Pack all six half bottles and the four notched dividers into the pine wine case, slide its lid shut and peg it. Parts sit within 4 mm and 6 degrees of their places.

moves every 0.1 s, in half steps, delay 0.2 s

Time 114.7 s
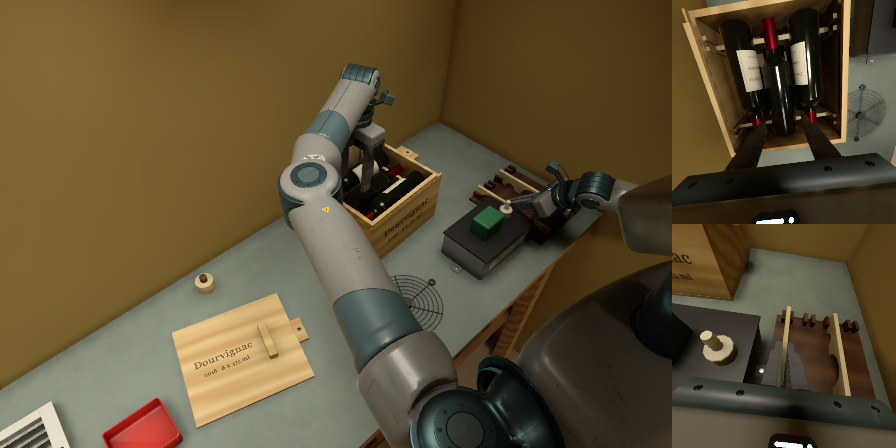C548 R616740483454571553576501565008e718687400 L512703470496600496570500428063e491638390

hold
hold
L499500497
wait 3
R500494496 L491492495503502499500
R500484496500500500500 L480486490508504497500
R500468496 L461474485513506494500
R497450497 L441468480520508493500
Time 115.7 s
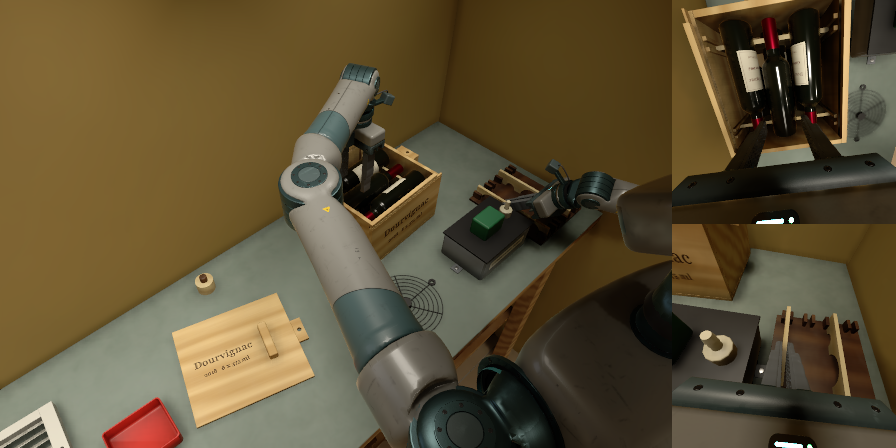C548 R616740483453570554576501565008e718687400 L511703470496600496569500428063e489638389

R495438502 L421464472527510491500
R490430509500498500500 L404468465533512491500
R477426521501496498500 L394478457539510494500
R460426532501494498500 L392490452542506497500
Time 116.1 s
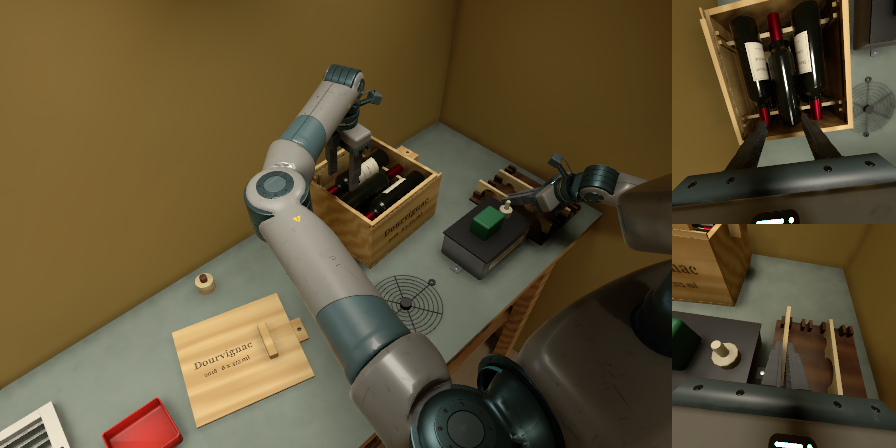C548 R616733483453571553576501565008e719683402 L501698467500600509566507425063e469637378

R440428543501492498500 L393504444543502499500
R425430550500492500500 L397514439542498503500
R413430548502494501500 L401520430541494505500
R406430543502496501500 L407524424539492509500
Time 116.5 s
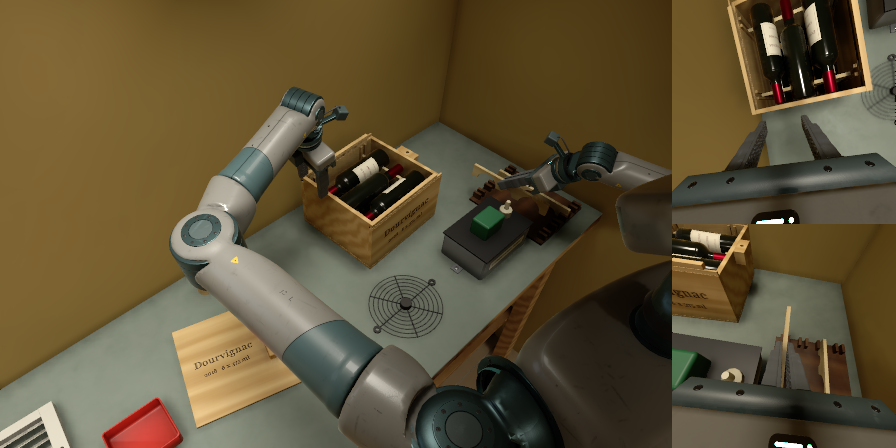C548 R609720490452571552573500568008e711685411 L483697459502594533563524426063e446642355

R398432536502496501500 L415524416539492511500
R396432531 L420522412539492511500
R392436525 L432516416536492512500
R389440521 L444512423531492510500
